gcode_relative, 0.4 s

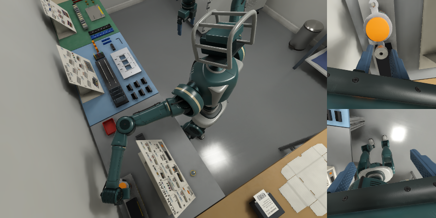R 324 -139 1352, 0 0 -100, 0 -100 0, 110. L 24 762 1029, 0 0 -100, -69 -72 0, 34. Base. Camera -155 575 2004, 32 -31 -90, -76 -65 -5

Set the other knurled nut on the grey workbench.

T2 G91 G1 X-0.4 Y0.1 Z-0.7 A-0.1 B-0.1 C-51.4 S33.8
